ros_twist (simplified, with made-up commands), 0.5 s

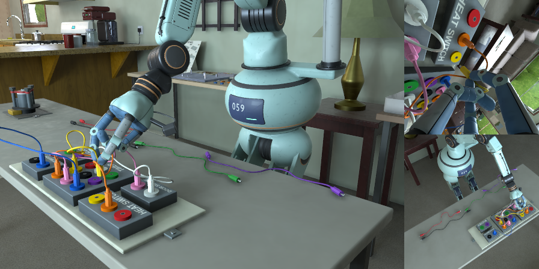R 657 124 827, 71 1 -70, 70 -2 71, 15, tips 0 29 102, 8 0 143, -9 1 144. Base. Camera 977 730 1068, -67 -68 -28, -71 70 -1

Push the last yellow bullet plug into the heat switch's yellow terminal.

twist: {linear: {x: 0.020, y: 0.001, z: -0.035}, angular: {x: 0.00, y: -0.01, z: -0.01}}
gripper: {position: 0.000}
thumb: {thumb_x: 0.000, thumb_y: 0.000, thumb_z: 0.000}
index: {index_x: 0.000, index_y: 0.000, index_z: 0.000}
middle: {middle_x: 0.000, middle_y: 0.000, middle_z: 0.000}
cmd_vel: {linear: {x: 0.000, y: 0.000}, angular: {z: 0.000}}
